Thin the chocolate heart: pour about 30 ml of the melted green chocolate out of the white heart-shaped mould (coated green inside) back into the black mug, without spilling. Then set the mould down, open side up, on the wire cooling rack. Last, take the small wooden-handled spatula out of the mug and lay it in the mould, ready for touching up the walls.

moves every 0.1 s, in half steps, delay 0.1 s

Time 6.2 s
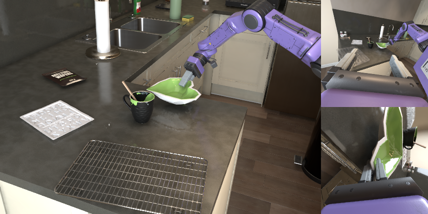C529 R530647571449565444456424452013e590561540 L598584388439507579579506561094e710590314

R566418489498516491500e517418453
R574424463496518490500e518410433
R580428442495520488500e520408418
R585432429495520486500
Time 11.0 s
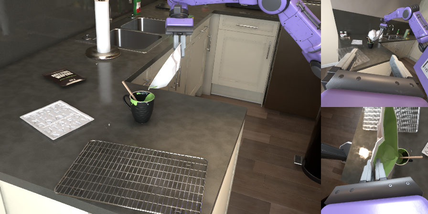C529 R519599523504585448400501494012e588542508 L598584388439507579579506561094e710590314

R496494501
R494494503497500497500
R496496504497500497500
R494494503496500496500
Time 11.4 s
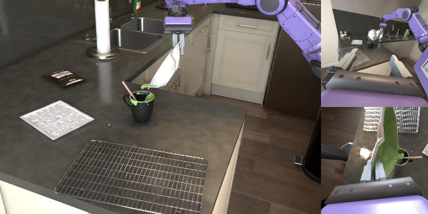C529 R518598523506585447400503494012e587543510 L599584388439507579579506561094e710590314

R496494501497500494500
R496494501
R494494503499500496500
R494494503497500497500
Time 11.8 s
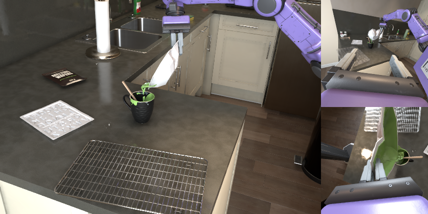C529 R517597523508584446400506494012e586545512 L599584388439507579579506561094e710590314

R494494503497500497500
R496494501497500497500
R496496501496500496500
R496494501497500494500
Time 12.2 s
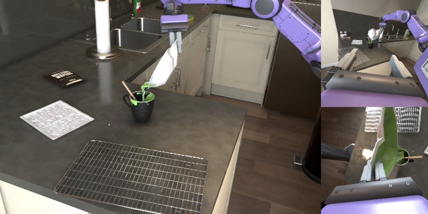C529 R516596523510583445401508494012e585547515 L599584388439507579579506561094e710590314

R496494501
R494494503499500496500
hold
hold
